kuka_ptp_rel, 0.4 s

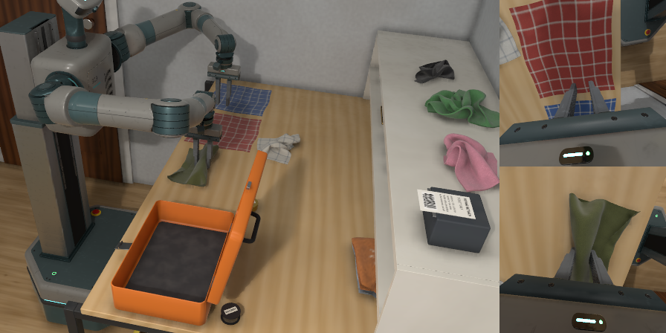R joints 100 16 -109 112 -86 71 4, 499 -7 20, -1 0 -100, -100 0 1, 35. L joints 102 66 -100 122 95 -88 -35, 490 361 91, 0 0 -100, -100 1 0, 30. Torso joints 587. Base. Camera 875 -1472 1068, -11 81 -57, 98 18 6

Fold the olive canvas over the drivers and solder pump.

R: PTP_REL {A1 2.20, A2 0.46, A3 1.78, A4 0.65, A5 2.48, A6 1.71, A7 -0.24}
R: GRIP(27.1)
